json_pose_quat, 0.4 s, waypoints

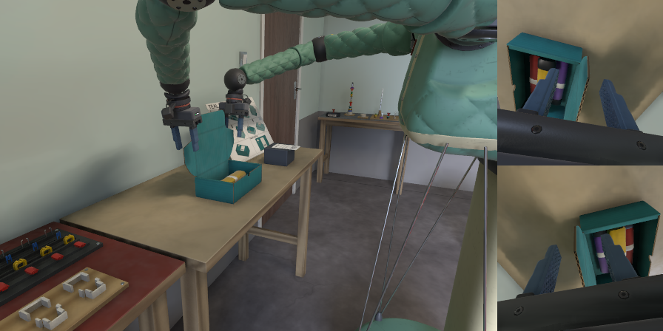R 753 -176 949, 0 17 -98, -99 11 2, 50. L 784 129 966, -4 -17 -98, 99 -10 -2, 51. Base. Camera 296 978 1202, 31 -90 -30, -95 -32 0
{"right": {"position": [0.753, -0.176, 0.949], "rotation": [0.059, -0.664, 0.743, 0.065], "gripper": 0.050}, "left": {"position": [0.784, 0.129, 0.966], "rotation": [0.050, 0.738, 0.670, -0.072], "gripper": 0.051}, "base": [0.000, 0.000, 0.000]}

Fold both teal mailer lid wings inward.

{"right": {"position": [0.752, -0.177, 0.949], "rotation": [0.060, -0.664, 0.742, 0.066]}, "left": {"position": [0.787, 0.129, 0.947], "rotation": [0.052, 0.742, 0.665, -0.069]}, "base": [0.000, 0.000, 0.001]}
